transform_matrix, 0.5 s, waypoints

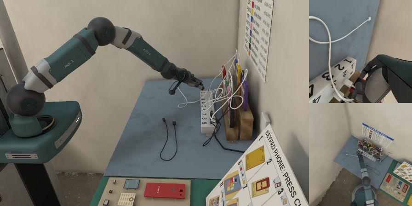R 653 484 77, 84 -3 -54, -5 99 -14, 5, tips 17 33 107, 18 61 108, 6 44 70. Base. Camera 611 -655 606, -17 87 -46, 99 13 -11
matrix: -0.535 -0.051 0.843 0.653 -0.149 0.988 -0.035 0.484 -0.831 -0.144 -0.537 0.077; gripper: 0.005; thumb: 0.017 0.033 0.107; index: 0.018 0.061 0.108; middle: 0.006 0.044 0.070
base: 0.000 0.000 0.000

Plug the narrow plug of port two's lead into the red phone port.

matrix: -0.778 0.096 0.621 0.589 0.103 0.994 -0.025 0.526 -0.620 0.044 -0.783 0.072; gripper: 0.004; thumb: 0.017 0.034 0.107; index: 0.018 0.062 0.108; middle: 0.006 0.044 0.073
base: 0.000 0.000 -0.001
